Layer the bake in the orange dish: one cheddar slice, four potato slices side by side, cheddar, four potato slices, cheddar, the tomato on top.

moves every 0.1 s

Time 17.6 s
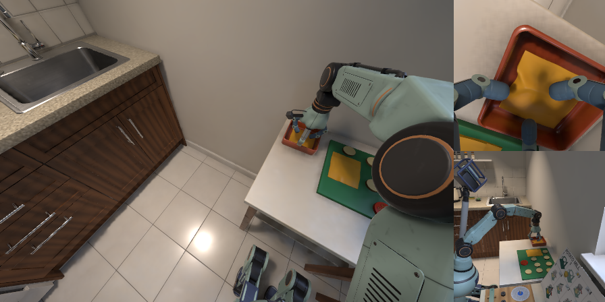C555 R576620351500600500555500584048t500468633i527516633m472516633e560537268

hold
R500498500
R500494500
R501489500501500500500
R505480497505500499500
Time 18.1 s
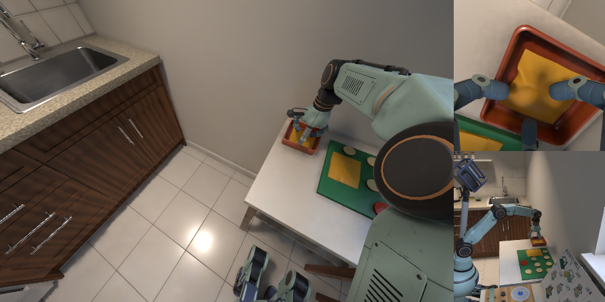C555 R576617351500600500555500584048t500468633i527516633m472516633e560536267

R513474493510500498500
R528479485517498496500
R541490477522496492500
R550496472526496487500
R552499471526495483500
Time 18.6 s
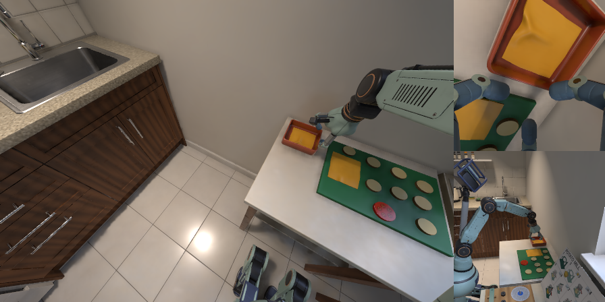C555 R594609343511594534549465580048t500468633i527516633m472516633e560519245

R552500472521495481500
R554501472515496480500
R553501473505497483500
R554501474496497487500
R556500475486497494500
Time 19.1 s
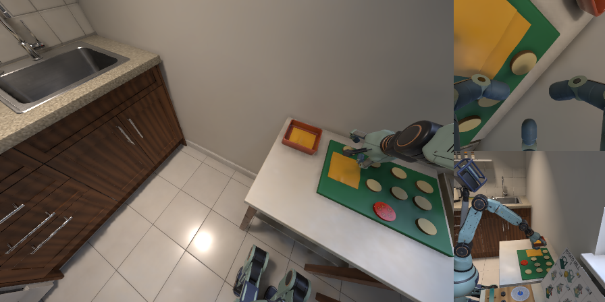C555 R623609328534578553527439574048t500468633i527516633m472516633e561513234

R556501476479497500500
R553506478475496507500
R549511480473496513500
R542517483474496517500
R533521487478497518500
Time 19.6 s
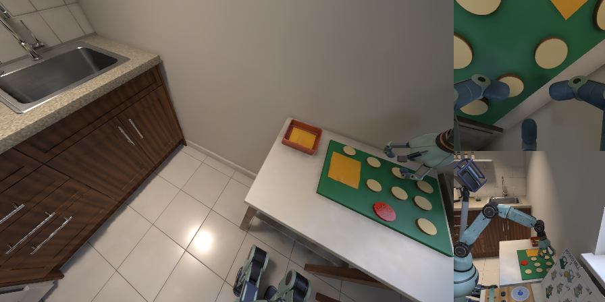C555 R649613316516597516525480595048t500468633i527516633m472516633e580527246

R520519492484498514500
R510514495490499510500
R504507498495500505500
hold
hold
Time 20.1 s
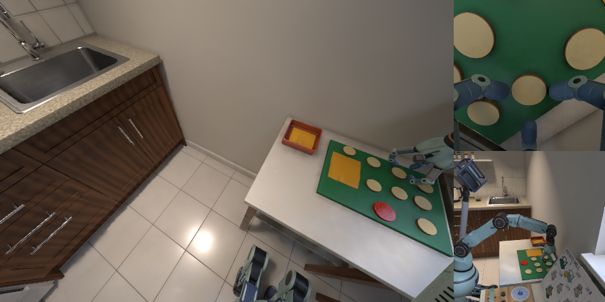C555 R654619313500600500525501597048t500468633i527516633m472516633e592542254

hold
R501505500
R501511500
R501514500
R501513500
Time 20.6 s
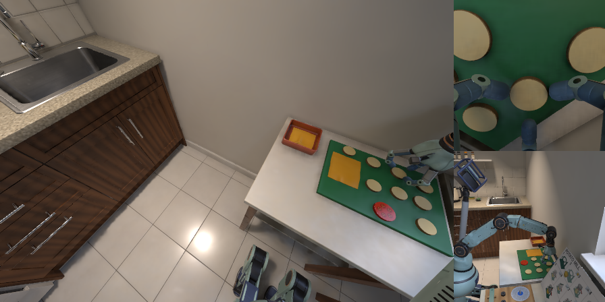C555 R655623313500600500525500597048t500468633i527516633m472516633e593543255

R500511500
R500509500
hold
hold
Rt500503500i497499500m503498500
Rt500502500i497498499m503498499
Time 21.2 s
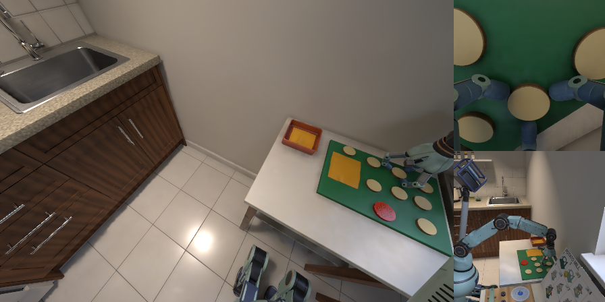C555 R655626313500600500525500597047t500468633i527516632m472516632e593544255

Rt500503499i495497498m505497498
hold
Rt500502499m504498499
Rt500504499i495497499m505497499
hold
R500499500
R500497500i497498499m503498499
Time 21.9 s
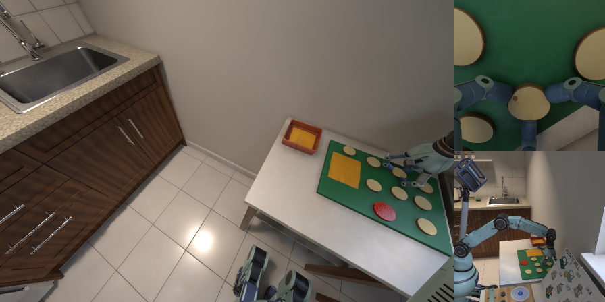C555 R655626313500600500525500597039t500472632i523513632m476513632e593544255

R500494500t500502500i498499500m503499500
R500491500m502499500
R500488500t500501500
R500487500i498499499m502499499
R500489500
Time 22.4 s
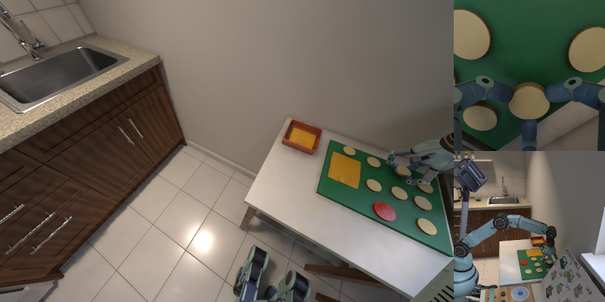C555 R655622313500600500525500597039t500472633i524513633m476514633e592543255

R500491500
R500495500i499499500m501499500
R500498500
hold
hold
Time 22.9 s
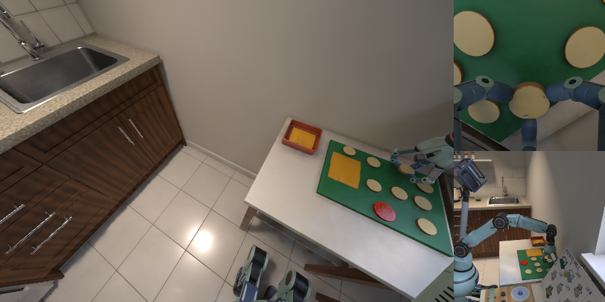C555 R655619313500600500525500597040t500472633i524514633m476514633e592542254

R495497504
R488494508500500499500
R478491515500499498500
R469489521501499497500
R460492527501500496500
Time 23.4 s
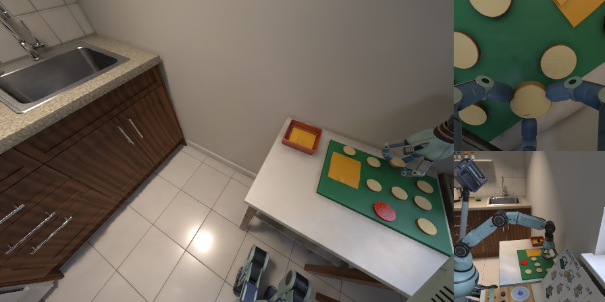C555 R648616317502600500524500597040t500472633i524514633m475514633e587538255

R454496531502500495500
R453499532502500495500
R452500532502500494500
R452500532502500494500
R451500532502499494500
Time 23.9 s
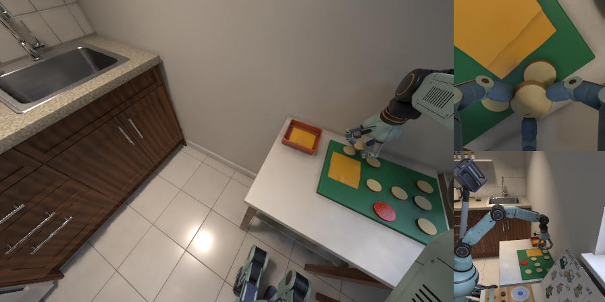C555 R621614336513599503524494597040t500472633i524514633m475514633e573533259

R453500532502499494500
R453500532502500495500
R451500532502500495500
R454501530502500496500
R462506526501499497500
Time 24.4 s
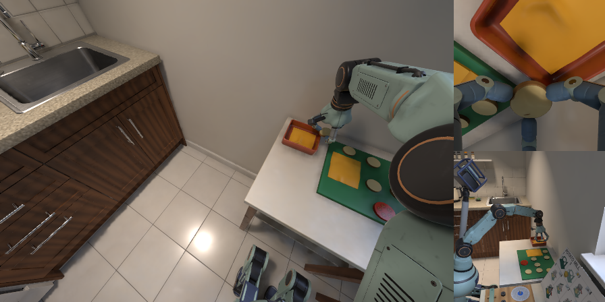C555 R596614353523597506523488597040t500472633i524514633m475514633e561536266

R473513519
R486516510501500500500
R495516503
R500514500
R501512499
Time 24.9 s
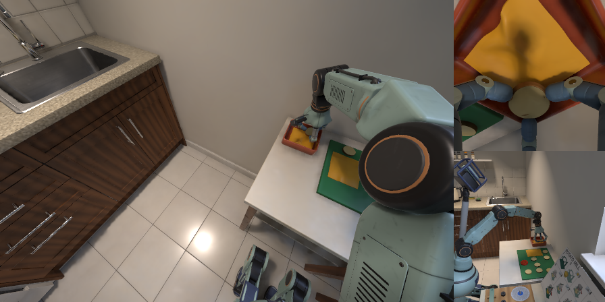C555 R588622358525597507522487597040t500472633i524514633m475514633e559540271

R500507500
R500502500
hold
hold
Rt500501500i499500499m501500499
Rt500499500i501501499m499501499
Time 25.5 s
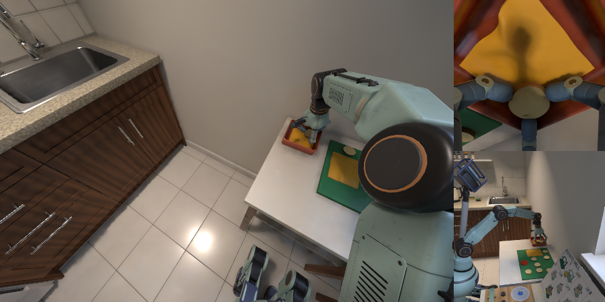C555 R588624358525597507522487597040t500472633i524514633m475514633e559540271

Rt500497500i503502500m498502500
Rt500497500i503502500m497502500
hold
hold
hold
hold
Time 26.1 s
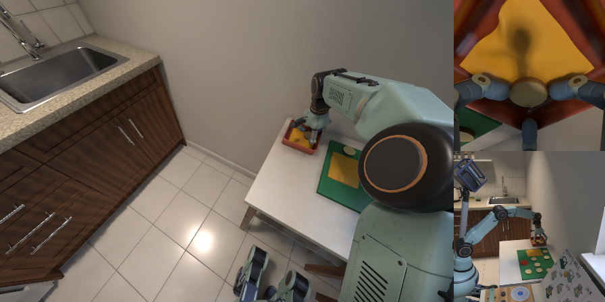C555 R588624358524597507522487597048t500468633i528516633m472516633e559540271

R500496500
R500491500
R500482499501500500500
R501472499504500501500
R508469491508498501500
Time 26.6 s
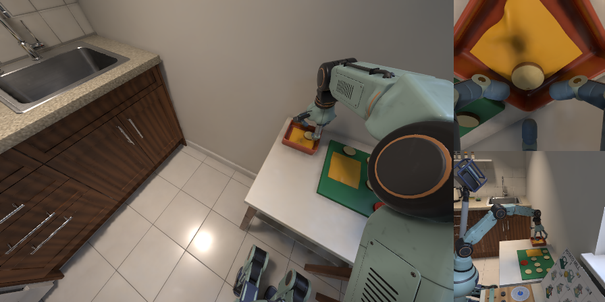C555 R589615358524596511522483596048t500468633i528516633m472516633e559537268

R521475477512495501500
R533484464514490499500
R539493457515486495500
R542499453513483490500
R542501452510482485500
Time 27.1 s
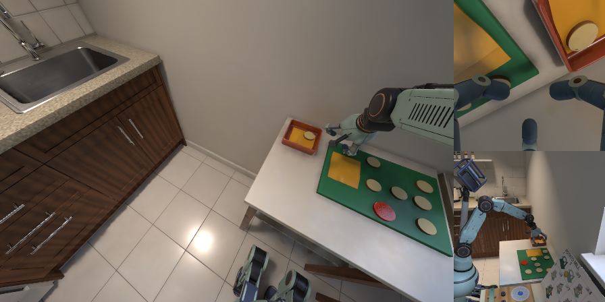C555 R608609338526588541496459591048t500468633i528516633m472516633e561517243

R542501454505482482500
R543500453499482481500
R543500454492482482500
R544500454485483484500
R543500456479483490500
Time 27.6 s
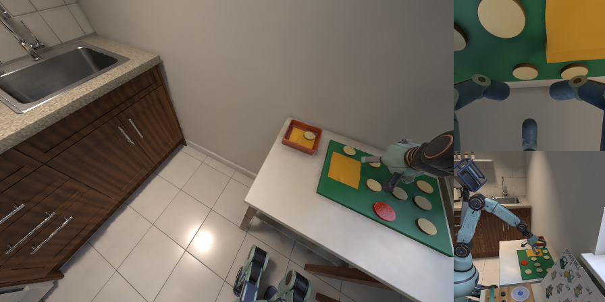C555 R631609313537583542456476586048t500468633i528516633m472516633e560512230

R544500456474483496500
R545503457472483503500
R543507459472483510500
R537513465477485515500
R531520471481488517500
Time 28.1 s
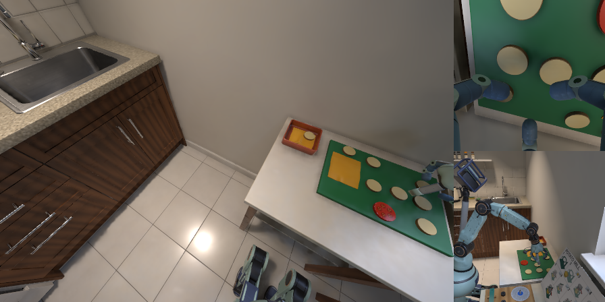C555 R650612292519597514433503574048t500468633i528516633m472516633e574518235

R523522479486492516500
R513517489491495511500
R506510494495497506500
R502504498
hold
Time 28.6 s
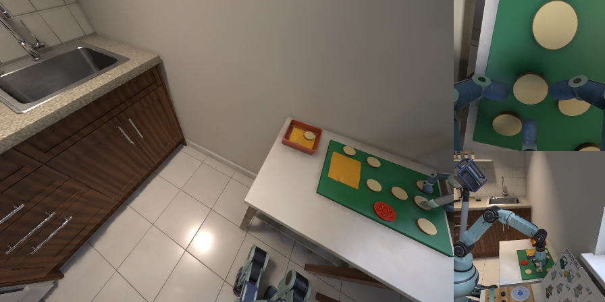C555 R657619286500600500426500567048t500468633i528516633m472516633e588528241

hold
R499506501
R499511501
R499514500
R499513500
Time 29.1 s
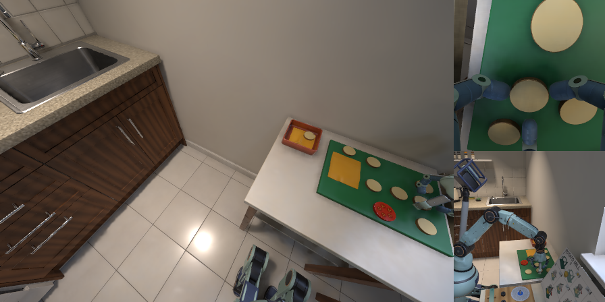C555 R657623286500600500426500567048t500468633i528516633m472516633e588529242

R499511500
R500508500
R500505500
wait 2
R500501500t500503500i497498500m503498500
R500500500t500501499i497498499m503498499
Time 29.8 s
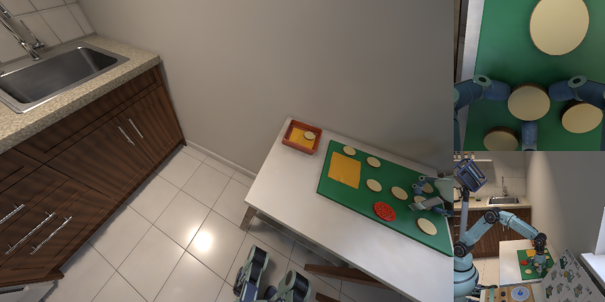C555 R656626286500600500426500567045t500470633i526515632m473516632e589530242

Rt500503499i495497498m505497498
Rt500502498
hold
Rt500504499i495498499m505497499
R500498500
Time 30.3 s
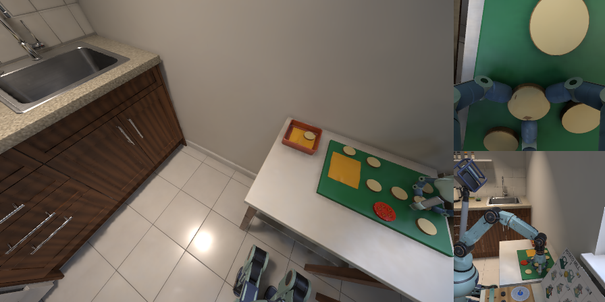C555 R656626286500600500426500567039t500472632i524514631m476514632e589530242

R500496500
R500494500i497498499
R501492500m503499499
R501489500t500501500i498499500m502499500
R500487500i499499500
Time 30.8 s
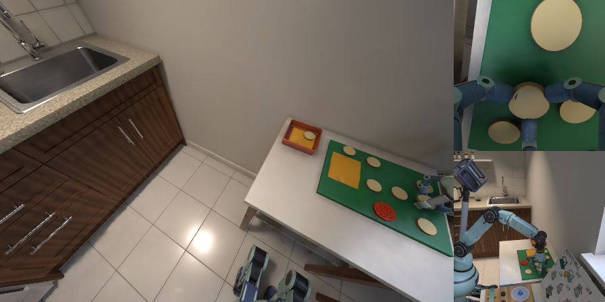C555 R657623286500600500426501567039t500472632i523513632m476514632e588529242

R499488500m501499500
R500490500
Ri499500500
hold
R500500500t500501500
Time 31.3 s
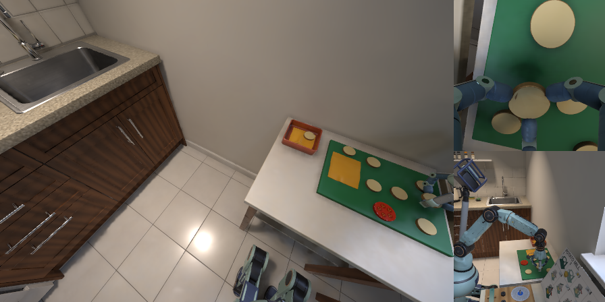C555 R656619286500600500426501567040t500472633i524514633m476514633e587528241

hold
R499499500
R495498503500500501500
R490495508
R482492515500500501500
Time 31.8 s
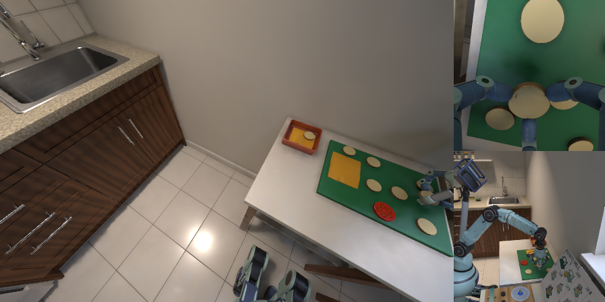C555 R654617287500600500426500567040t500472633i524514633m476514633e586528241

R473490521499501502500
R465492527499501503500
R461496532499500503500
R458499533499500504500
R457500534499500504500
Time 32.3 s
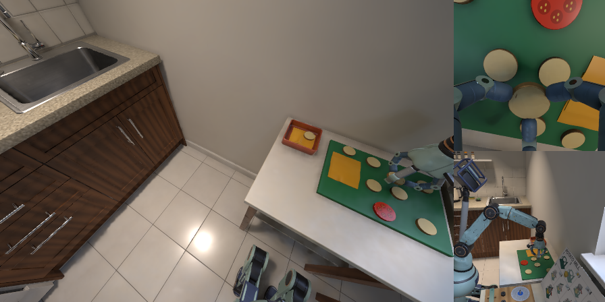C555 R633614304494600498427497568040t500472633i524514633m476514633e579526245

R458500533499500504500
R458500533499501505500
R458500534499501505500
R458500533499500505500
R457500534499500505500
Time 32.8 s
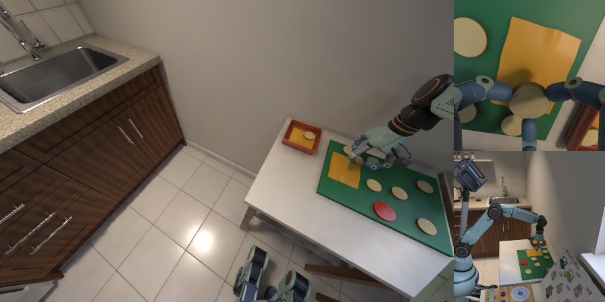C555 R610614322487599495427494568040t500472633i524514633m476514633e574529253

R458500533500501505500
R457501533500501505500
R458500533499500505500
R458501534499500504500
R458501533499501504500
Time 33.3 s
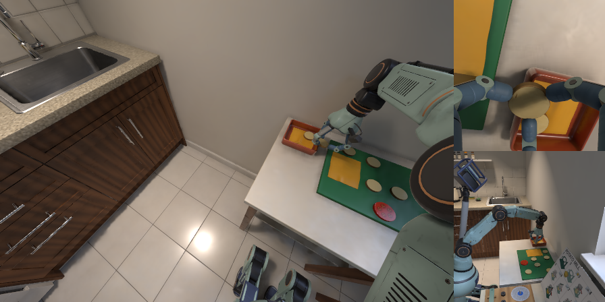C555 R587614340479598493429490569040t500472633i524514633m476514633e569536264

R458501532500501504500
R460502532500500503500
R469507525500500502500
R478513517
R490515508
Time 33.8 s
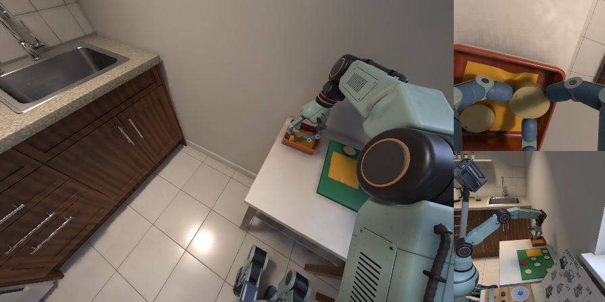C555 R570618353476597492429488570040t500472633i524514633m476514633e564546274

R497515502
R500514500
R501511500
R500507499
hold
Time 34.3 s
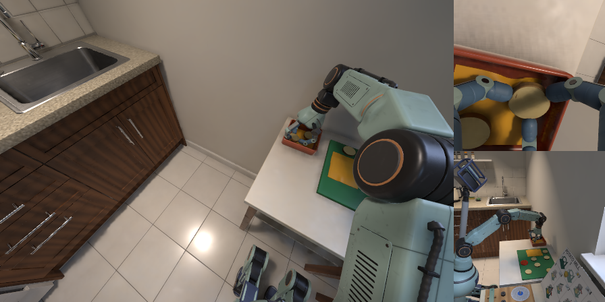C555 R570624353475597492429487570040t500472633i524514633m476514633e564547275

R500500500
hold
Rm501500499
Rt500500499i500500499m500500499
Rt500498500i502501500m498501500
Rt500497500i503502500m497502500
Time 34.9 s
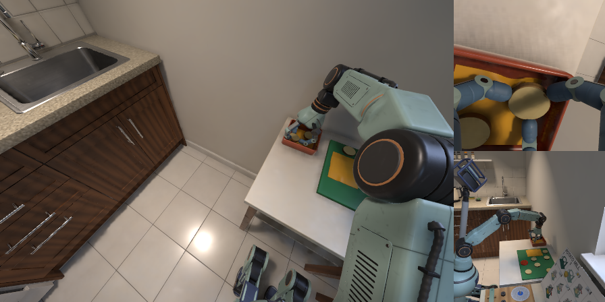C555 R570624353475597493429487570043t500470633i525515633m474515633e564547275

Rt500497500i503502500
hold
hold
R500499500
R500498500
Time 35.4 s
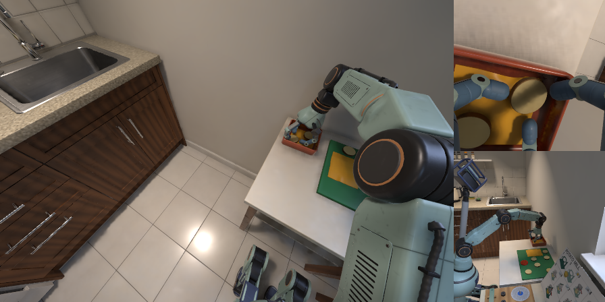C555 R570624353475597493429487570048t500468633i528516633m472516633e564547275

R500494500
R500487500501500500500
R500476500505500498500
R504468497511499495500
R519471490520498490500
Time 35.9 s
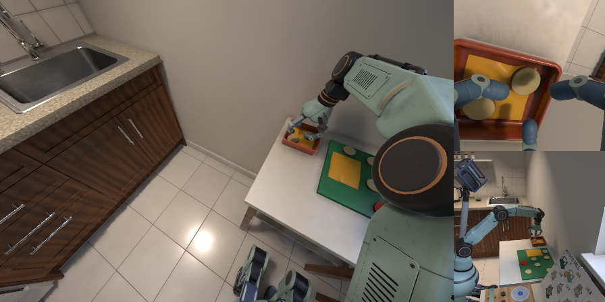C555 R572613353480598504428483567048t500468633i528516633m472516633e563539269

R536480482527496485500
R549490475529494480500
R554497472528492476500
R556500472520491475500
R557500473510491477500
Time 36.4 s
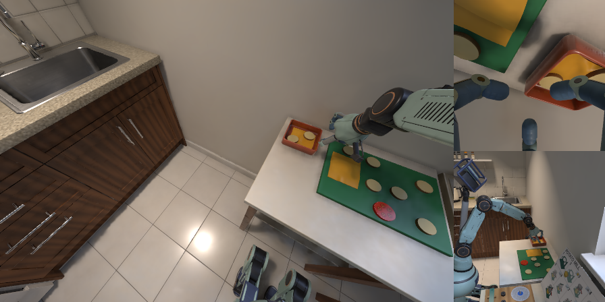C555 R600609340513587547413487548048t500468633i528516633m472516633e561516241

R558501476498490483500
R559501477488489488500
R559505478479489496500
R555510480474490503500
R547518484473491508500
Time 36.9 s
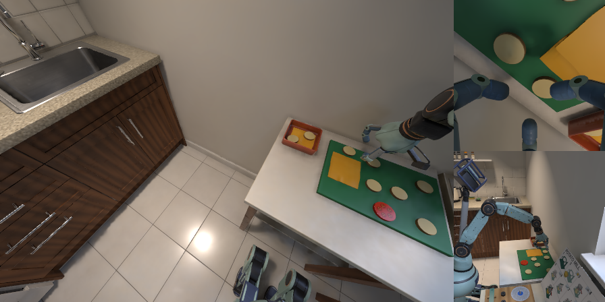C555 R629611328513596523404506529048t500468633i528516633m472516633e570522245

R536523487476493510500
R523520491482495509500
R513514495488497506500
R505508498494499503500
R501503500
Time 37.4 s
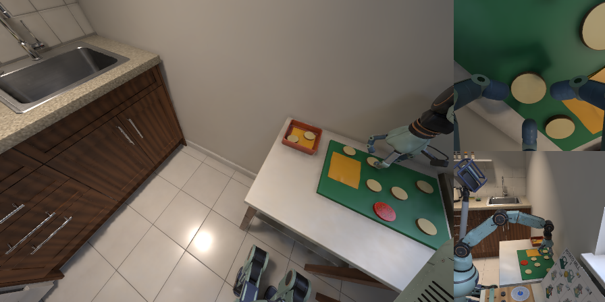C555 R638619324500600500402500521048t500468633i528516633m472516633e584539258

hold
hold
R500506500
R501511500
R501514500
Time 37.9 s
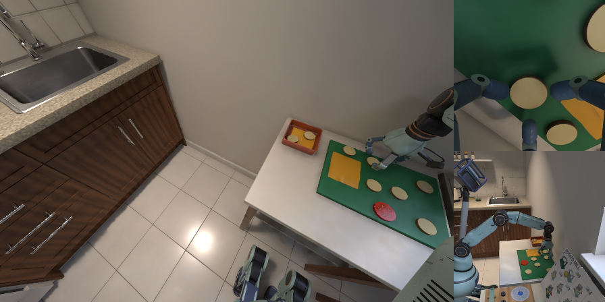C555 R638622324500600500402500521048t500468633i528516633m472516633e585540258

R500513500
R500511500
R500508501
R500505500
hold
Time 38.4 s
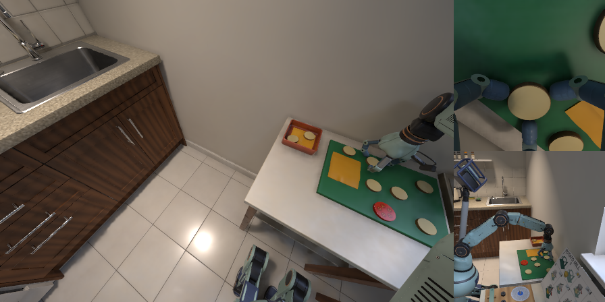C555 R638626324500600500402500521048t500468633i528516632m472516632e585541259

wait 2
Rt500501500i498499500m501499500
R500501500t500503499i496497498m504497498
Rt500504499i495497498m505497498
hold
Rt500502499
hold
Rt500504499i495497499m505498499
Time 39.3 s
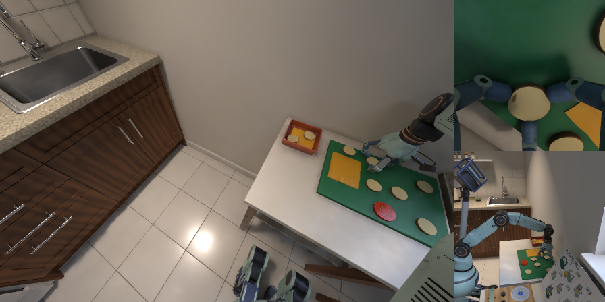C555 R638627324500600500402500521041t500471632i525514631m476514631e585541259

hold
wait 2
R500500500t500502500i497498500m503498500
R500498500i498499500m502499500
R500495500t500501500m501499500
R500493500i498499500
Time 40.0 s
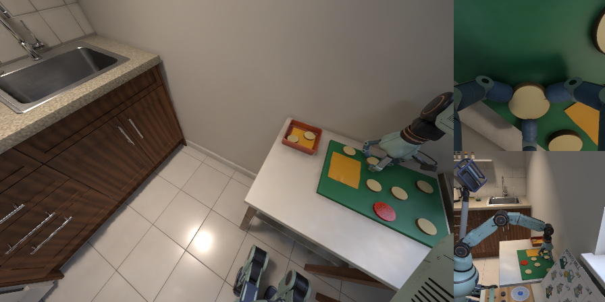C555 R638625324500600500402500521039t500472632i524514632m476514632e585540259

R500490500i499499500
R500488500
R500487500t500501500
R500489500m501499500
R500492500
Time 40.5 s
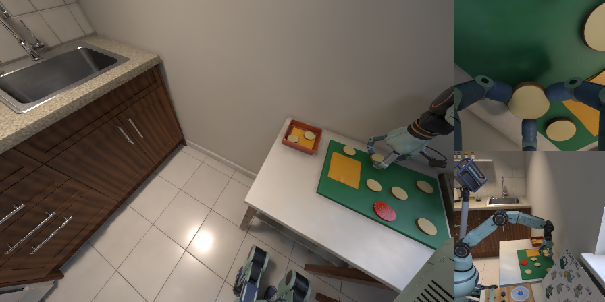C555 R638620324500600500402500521040t500471633i524514633m476514632e584539258

hold
hold
hold
R496498503
R490495507
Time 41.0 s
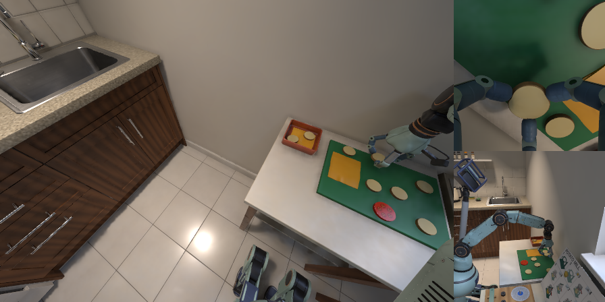C555 R637619324500600500402500521040t500471633i524514633m476514633e584539258

R481491513501500501500
R472489519503501501500
R464492524504501501500
R459495526505500502500
R456498528506500503500
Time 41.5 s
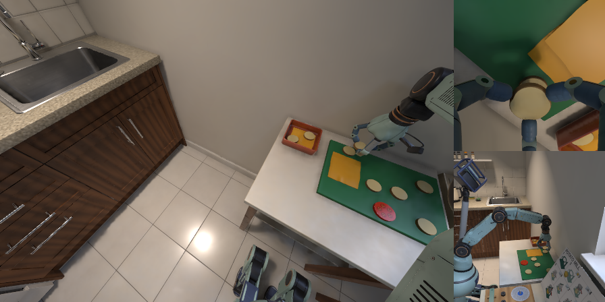C555 R621614335498600505403497522040t500471633i524514633m476514633e577536259

R456499529507500502500
R455500529507501502500
R454500529507501503500
R455501528506500503500
R455500529506500502500
